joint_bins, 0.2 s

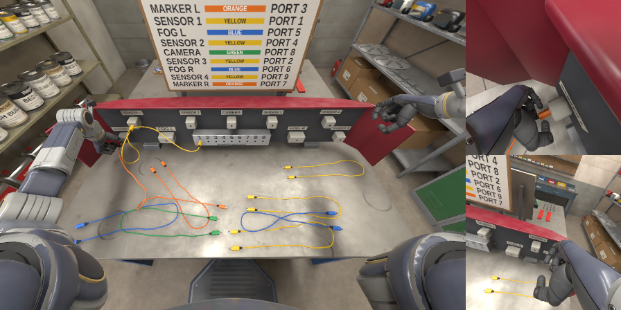R joints 77 71 -46 85 78 -90 13, 488 -435 1097, 6 37 -93, 99 -16 0, 14, tips 17 26 106, 17 68 107, 6 43 74, -10 41 65, -21 40 59. L joints 56 67 -64 49 -129 75 -91, 601 499 876, 34 -47 -81, 0 -87 50, 15, tips 17 -26 106, 17 -68 108, 6 -44 72, -10 -40 62, -22 -39 57. Torso joints 581. Base. Head 0 52. Camera 109 0 1435, 61 0 -79, 0 -100 0

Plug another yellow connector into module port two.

127 117 123 135 123 132 126 40 128 128 128 128 128 128 128 128 128 128 128 128 128 128 128 134 130 129 135 130 133 127 41 128 128 128 128 128 128 128 129 129 128 128 128 129 128 129 128 128 128 128 128 128
